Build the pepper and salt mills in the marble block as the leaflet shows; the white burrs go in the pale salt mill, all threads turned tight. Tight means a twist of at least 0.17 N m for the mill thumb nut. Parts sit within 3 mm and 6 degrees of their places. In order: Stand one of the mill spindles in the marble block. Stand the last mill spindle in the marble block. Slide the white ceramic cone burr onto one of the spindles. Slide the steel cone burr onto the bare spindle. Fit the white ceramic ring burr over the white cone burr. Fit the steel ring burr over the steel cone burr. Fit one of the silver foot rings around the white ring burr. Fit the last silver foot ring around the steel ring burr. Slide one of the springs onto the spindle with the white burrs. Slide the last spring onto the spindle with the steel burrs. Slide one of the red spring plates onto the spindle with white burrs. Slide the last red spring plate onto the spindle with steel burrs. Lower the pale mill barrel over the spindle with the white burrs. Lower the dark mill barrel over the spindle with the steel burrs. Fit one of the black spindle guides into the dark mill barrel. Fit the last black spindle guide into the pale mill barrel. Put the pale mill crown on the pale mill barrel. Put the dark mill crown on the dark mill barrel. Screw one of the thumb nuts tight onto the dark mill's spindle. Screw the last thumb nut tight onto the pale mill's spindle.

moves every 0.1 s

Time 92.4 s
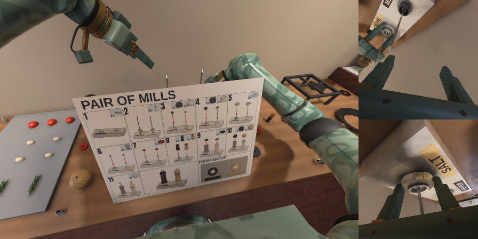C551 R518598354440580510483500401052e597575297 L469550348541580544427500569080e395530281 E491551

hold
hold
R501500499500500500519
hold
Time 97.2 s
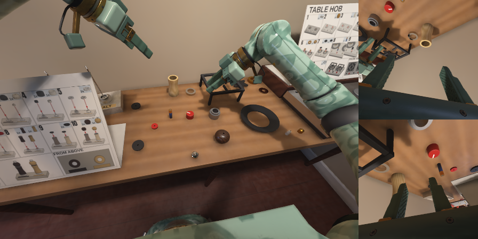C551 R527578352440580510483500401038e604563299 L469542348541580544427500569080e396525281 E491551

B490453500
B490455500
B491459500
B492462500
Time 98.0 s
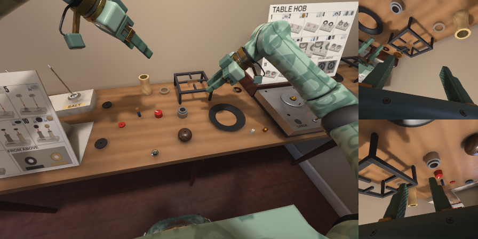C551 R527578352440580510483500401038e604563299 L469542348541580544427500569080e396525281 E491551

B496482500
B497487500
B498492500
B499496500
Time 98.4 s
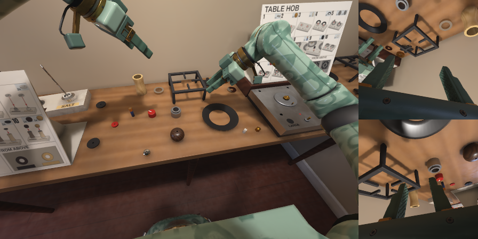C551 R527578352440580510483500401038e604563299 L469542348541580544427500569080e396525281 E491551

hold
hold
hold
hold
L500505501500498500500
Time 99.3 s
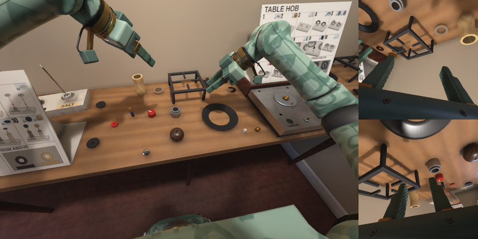C551 R527578352441580510483500401038e604563299 L469552352536580548420500560080e396529282 E491551

L498547514500483500500
L498548515501483500500
L498547515501483500500
L498547516500483500500
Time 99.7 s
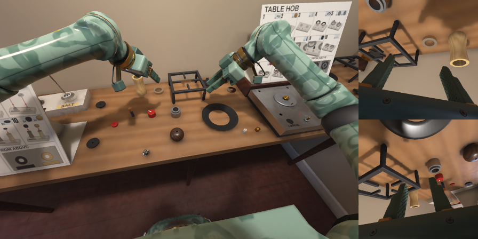C551 R527578352441580510483500401038e604563299 L468573358522580556407500537080e399538284 E491551

L499546519500484500500
L501544523501485500500
L503541526501485500500
L505534529501488500500
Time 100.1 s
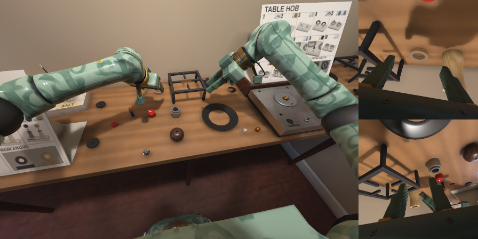C551 R527578352441580510483500401038e604563299 L468593368509580559401500515080e408548289 E491551

L506526529501491500500
L505517522501494500500
L503509514500496500500
L501503506
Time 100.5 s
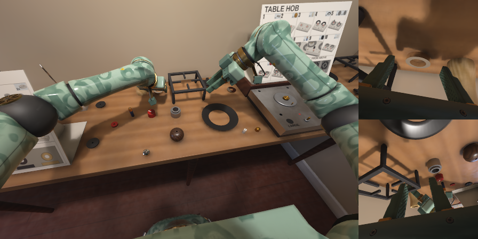C551 R527578352441580510483500401038e604563298 L470602378503580560400500505080e419552292 E491551

hold
L500498500501500500500
hold
L500500500500500500489
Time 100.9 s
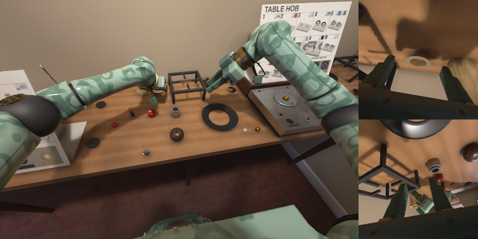C551 R527578352441580510483500401038e604563299 L470602379503580560400500504080e420552292 E491551

L500502504
L500505509
L499509515
L500511517
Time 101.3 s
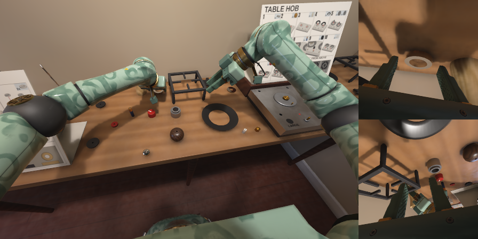C551 R527578352441580510483500401038e604563299 L470604383503580560400500504069e424553293 E491551

L500510515
L500508510
L500504505
hold
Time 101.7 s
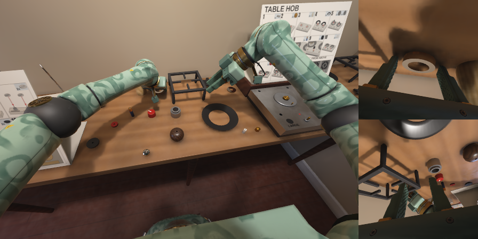C551 R527578352441580510483500401038e604563299 L469608388503580560400500504069e430555294 E491551

hold
L500499499501500500460
L500499499501500500460
L500499500500500500460
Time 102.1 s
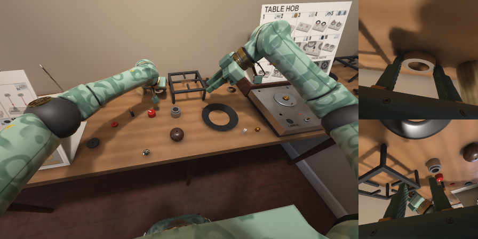C551 R527578352441580510483500401038e604563299 L470608388503580560400500505053e430555294 E491551

L500499500500500500490
L500499499500500500490
L499499499500500500490
hold
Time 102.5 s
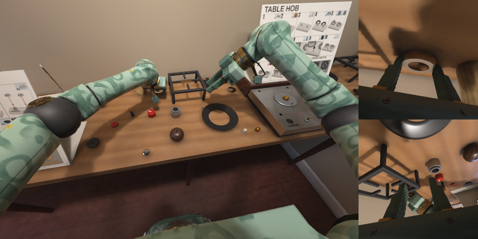C551 R527578352441580510483500401038e604563298 L470608388503580560400500504053e430555294 E491551

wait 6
L501499499
hold
hold
hold
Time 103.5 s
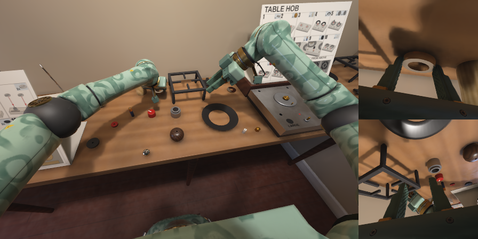C551 R527578352441580510483500401038e604563299 L470608387503580560400500504053e430555294 E491551

R497496495500501500500 L500493499
R493493490 L500486499
R488487482500502500500 L499474499
R482481475500504500500 L500465499e495480503
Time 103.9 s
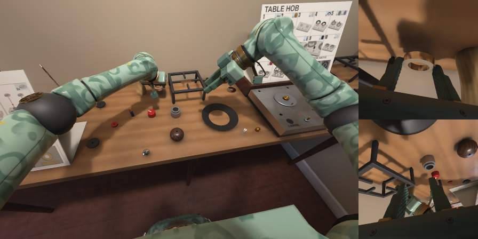C551 R523574347441580512480500402038e605562298 L470600387503580560400500504053e429552294 E491551

R478476469500505500500 L500465499
R475474465500505500500 L501469498500501500500
R475473464500505500500 L502473497500503500500
R475474465499505500500 L505475495500506500500
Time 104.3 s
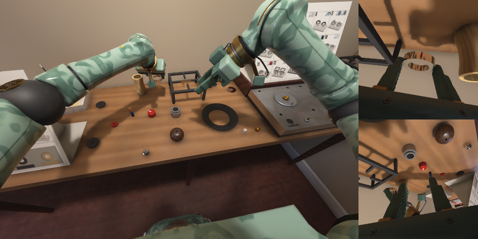C551 R512563332442580517472501404038e604555301 L470587387505580560400500508053e427545295 E491551

R477475467499505500500 L509470491500510500500
R480478471500504500500 L512463487500514500500
R485484479500503500500 L514457485500516500500
R491490487 L515454484500518500500
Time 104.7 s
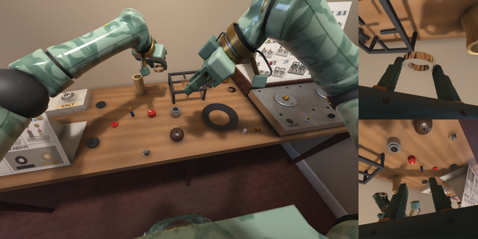C551 R505554322443580521466500406038e599546306 L476570381517580558404500529053e423539294 E491551

R496495494 L515454484500518500500
L515454484499518500500e499477498
R500500499500500500500 L516454483499518500500
L516454483500518500500
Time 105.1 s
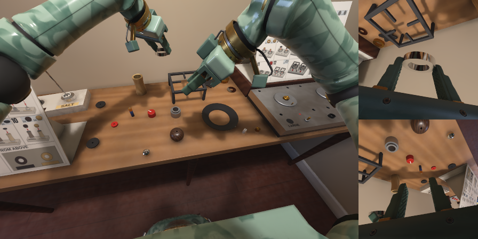C551 R504554321443580520466500406038e598545307 L482550374532580551415500553053e422530293 E491551

L514458484500516500500
L512462486500514500500
L509473490500511500500
L506484493500507500500
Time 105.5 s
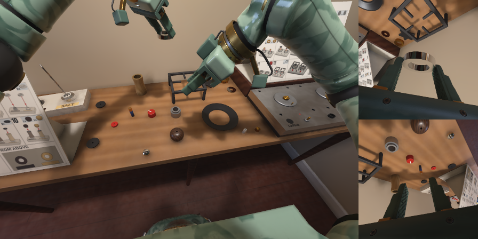C551 R504554321443580520466500406038e598545307 L487537369541580544427500569053e425523293 E491551

L502492497
L500497499
hold
hold
B500501500
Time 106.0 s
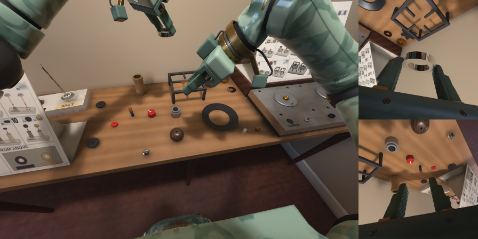C551 R504554321443580520466500406038e598545307 L487535369542580543428500569053e426522293 E491551

B500505500
B500510500
L498499499 B499515500
B499521500
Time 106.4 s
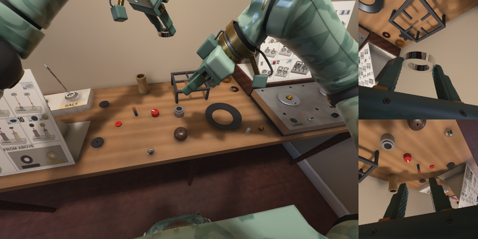C551 R504554321443580520466500406038e599545307 L487535369542580543428500569053e427522293 E491551

B499526500
B499531499
B499536499
B498540500
